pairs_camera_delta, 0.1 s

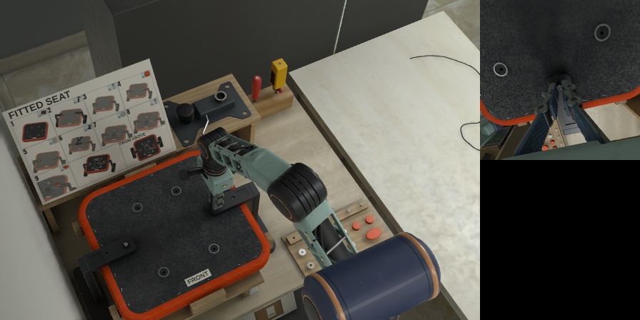R -68 113 1812, -3 54 84, -47 -75 46, 9. Base. Camera 1865, 3 -54 -84

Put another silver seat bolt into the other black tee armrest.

position x=+0 y=-1 z=+0 grip=+16 | base forward=+0 left=+0 turn_left=+0.0
